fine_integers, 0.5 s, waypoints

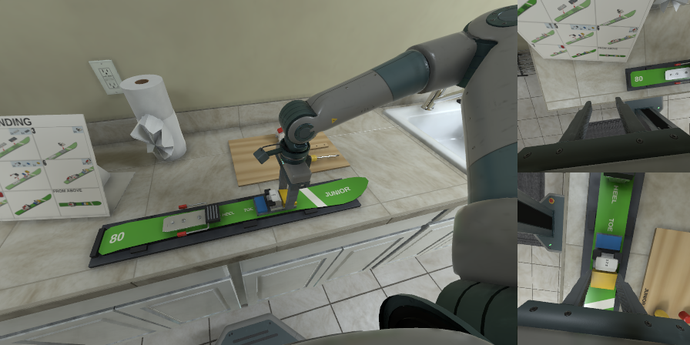R 453 -181 52, 0 0 -100, 100 -1 0, 54. L 440 482 282, 0 0 -100, 1 -100 0, 56. Base. Head -14 46. Camera 133 -18 523, 67 -16 -72, -23 -97 0
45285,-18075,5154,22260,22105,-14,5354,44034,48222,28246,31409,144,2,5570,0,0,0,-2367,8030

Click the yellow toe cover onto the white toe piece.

45268,-18057,5293,22257,22108,-33,6654,43986,48253,28238,31410,143,8,5570,8,-10,0,-2357,8000
